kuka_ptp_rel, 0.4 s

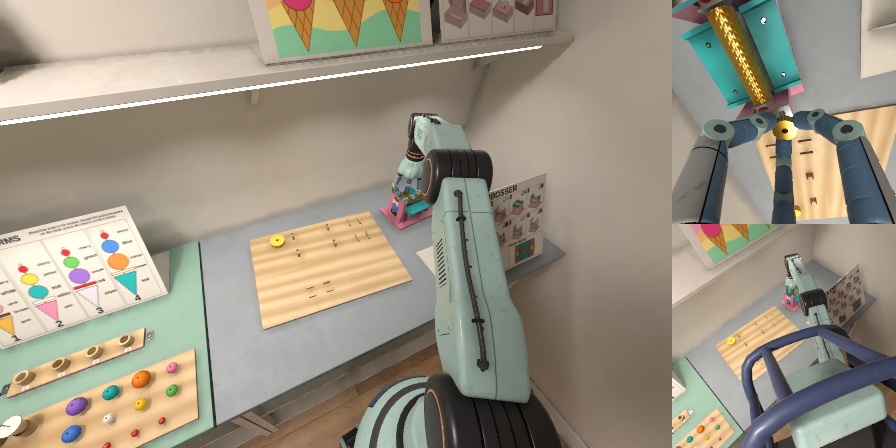R joints 30 61 42 2 73 -165, 598 -350 161, 0 -1 -100, -71 71 0, 20, tips 0 -17 146, 16 9 146, -16 9 146. Torso joints 322. Base. Camera 41 177 754, 63 -28 -72, -40 -91 0

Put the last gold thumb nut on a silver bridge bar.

PTP_REL {A1 -0.09, A2 1.63, A3 -1.53, A4 0.00, A5 -0.07, A6 0.55}
GRIP(5.2)
